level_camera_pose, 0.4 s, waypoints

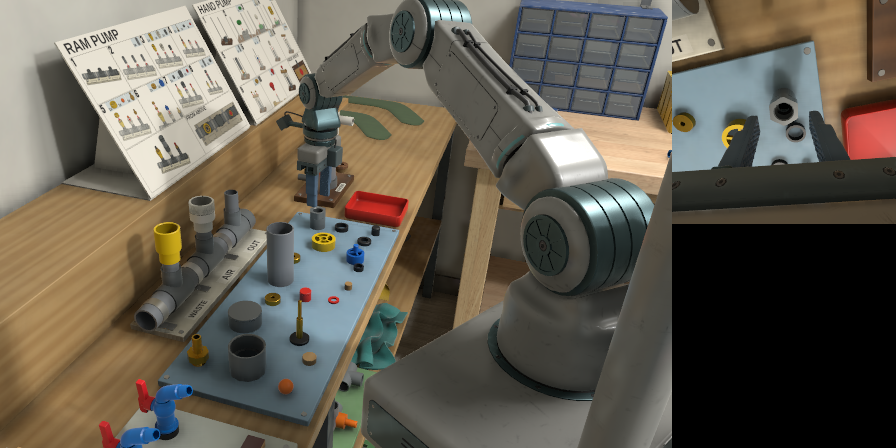R -16 566 1166, 0 100 -1, 42 1 91, 50. Base. Camera 1433, 2 48 88, 100 -4 0
R496641542500600499542501591050 B500500500

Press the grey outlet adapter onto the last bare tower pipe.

R496643541500600499543501590050
